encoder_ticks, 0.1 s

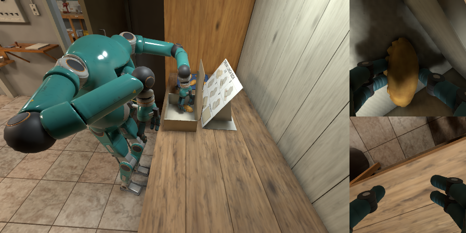R joints 58 80 -38 126 95 -98 -21, 348 -288 155, 0 0 -100, 17 99 0, 58, tips 0 -38 145, 12 37 147, -12 37 147. L joints 74 47 -71 108 70 -87 -48, 435 119 25, 12 4 -99, 54 83 10, 37, tips 0 21 145, 12 -31 146, -12 -33 146. Torso joints 488. Base. Camera 542 -701 599, -17 76 -62, 97 23 2
2709,2959,1619,3481,3134,928,1807,58,0,-38,145,12,37,147,-12,37,147,2890,2580,1245,3272,2849,1058,1505,37,0,21,145,12,-31,146,-12,-33,146,488,0,0,2048

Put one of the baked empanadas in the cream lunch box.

2710,2959,1618,3480,3134,927,1806,59,0,-38,146,12,37,147,-12,38,147,2885,2578,1242,3269,2844,1062,1504,22,0,16,143,12,-26,145,-12,-30,146,488,0,0,2048
